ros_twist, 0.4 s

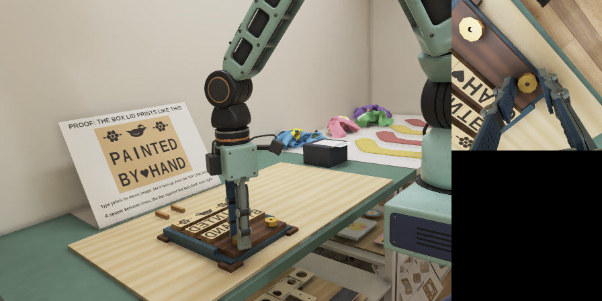R 344 248 57, 1 0 -100, -88 47 -1, 36. Base. Camera -134 728 379, 70 -68 -22, -71 -70 -8

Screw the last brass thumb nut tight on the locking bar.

twist: {linear: {x: 0.002, y: -0.001, z: 0.055}, angular: {x: 0.00, y: 0.00, z: 0.00}}
gripper: {position: 0.036}
cmd_vel: {linear: {x: 0.000, y: 0.000}, angular: {z: 0.000}}
